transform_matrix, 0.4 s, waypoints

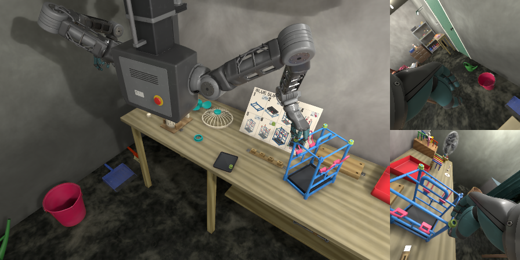R 256 -570 297, 1 0 -100, -47 -89 0, 29, tips 15 25 124, 24 68 125, 6 69 125, -10 40 66. L 113 522 453, -1 1 -100, 95 -30 -1, 26, tips 15 -26 124, 24 -68 126, 6 -67 125, -10 -40 66. Base. Camera -733 -682 1078, 64 44 -63, 55 -84 -3
right matrix: 0.885 -0.465 0.007 0.256 -0.465 -0.885 0.002 -0.570 0.005 -0.005 -1.000 0.297; gripper: 0.029; thumb: 0.015 0.025 0.124; index: 0.024 0.068 0.125; middle: 0.006 0.069 0.125; ring: -0.010 0.040 0.066
left matrix: 0.300 0.954 -0.006 0.113 0.954 -0.299 0.010 0.522 0.008 -0.009 -1.000 0.453; gripper: 0.026; thumb: 0.015 -0.026 0.124; index: 0.024 -0.068 0.126; middle: 0.006 -0.067 0.125; ring: -0.010 -0.040 0.066
base: 0.000 0.000 0.000

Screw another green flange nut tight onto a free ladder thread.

right matrix: 0.935 0.354 -0.001 0.255 0.354 -0.935 0.006 -0.570 0.001 -0.006 -1.000 0.297; thumb: 0.015 0.024 0.124; ring: -0.010 0.041 0.066
left matrix: 0.299 0.954 -0.006 0.113 0.954 -0.299 0.010 0.523 0.008 -0.008 -1.000 0.453; gripper: 0.027; thumb: 0.015 -0.025 0.124; middle: 0.006 -0.068 0.125; ring: -0.010 -0.041 0.065
